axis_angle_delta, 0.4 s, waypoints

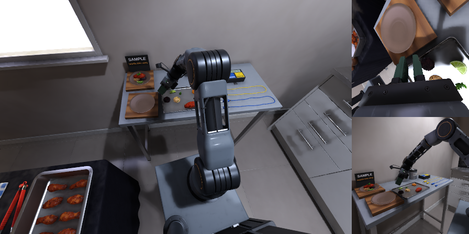R 566 65 94, 0 61 -79, 74 -53 -42, 15. Base. Camera 9 146 645, 54 -16 -83, -28 -96 0

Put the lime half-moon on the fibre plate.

position: 3.9 -3.4 -1.5; rotation: -0.69 -0.24 0.68 38.8
